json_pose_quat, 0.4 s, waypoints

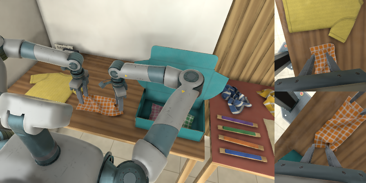R 521 -52 47, 0 -1 -100, 83 56 0, 47. L 514 162 54, 0 0 -100, 100 0 0, 48. Base. Camera -125 -287 840, 70 15 -70, 24 -97 3
{"right": {"position": [0.521, -0.052, 0.047], "rotation": [0.003, 0.469, 0.883, -0.002], "gripper": 0.047}, "left": {"position": [0.514, 0.162, 0.054], "rotation": [0.003, -0.709, -0.705, 0.000], "gripper": 0.048}, "base": [0.000, 0.000, 0.000]}

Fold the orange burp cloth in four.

{"right": {"position": [0.519, -0.053, 0.012], "rotation": [0.002, 0.459, 0.888, -0.002]}, "left": {"position": [0.504, 0.153, 0.012], "rotation": [0.003, -0.709, -0.706, 0.001]}}
